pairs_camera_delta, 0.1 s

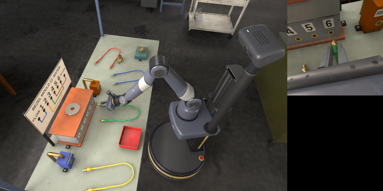R -295 63 1287, -80 18 56, 15 -86 49, 15. Base. Camera 1975, 4 -61 -79

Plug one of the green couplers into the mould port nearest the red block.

position x=-10 y=+3 z=+5 rotation rx=+0.0 ry=+0.4 rz=+0.4 grip=-14 | base forward=+0 left=+0 turn_left=+0.0
